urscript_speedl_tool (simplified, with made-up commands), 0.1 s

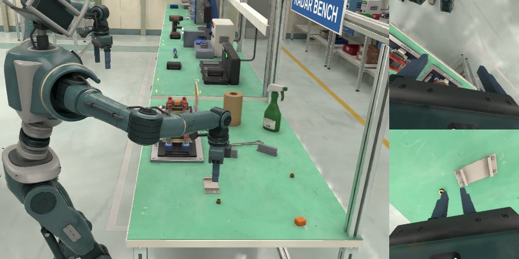R 94 691 1243, 0 100 0, 13 0 99, 27. L -381 457 1788, 0 100 0, -54 0 84, 110. Base. Camera 1619, 1 39 92, 100 -3 0

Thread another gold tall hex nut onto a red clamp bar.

right: speedl(in_tool([-0.033, -0.058, 0.010, 0.00, -0.07, -0.18]), a=5)
right: rq_move(192)
left: speedl(in_tool([0.000, 0.000, 0.000, 0.00, 0.00, 0.00]), a=5)
left: rq_move(0)
set_base([0.000, 0.000, 0.00])
